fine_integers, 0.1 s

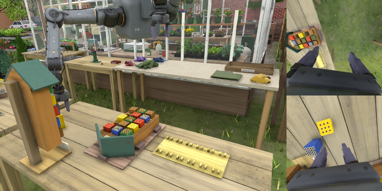R 160 -664 138, 0 1 -100, -21 98 1, 48. L 318 -40 527, 0 0 -100, 0 100 0, 94. Base. Camera 1340 -817 657, -79 48 -38, 54 84 -5
16006,-66380,13774,-3294,31190,92,4811,31797,-3989,52691,5,-31411,7,9400,0,0,0

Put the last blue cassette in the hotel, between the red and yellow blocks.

16509,-71411,13591,-2949,31254,40,4811,31804,-3987,52700,5,-31411,1,9400,5,4,-1
